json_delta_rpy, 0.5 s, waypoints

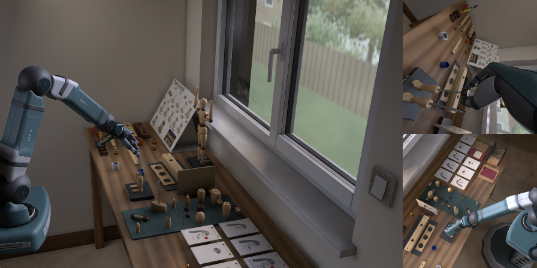R 486 371 187, 58 -9 -81, 17 99 2, 8, tips 15 31 124, 16 63 126, 7 44 66. Base. Camera 342 -1376 1004, 21 90 -39, 98 -21 4

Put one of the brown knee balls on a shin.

{"arm": {"position": {"x": 0.5, "y": 0.3, "z": -69.4}, "grip": 0.00, "thumb": {"thumb_x": 0.7, "thumb_y": 5.3, "thumb_z": -1.3}, "index": {"index_x": 0.7, "index_y": -5.4, "index_z": -1.3}, "middle": {"middle_x": -0.1, "middle_y": 0.0, "middle_z": -0.1}}}
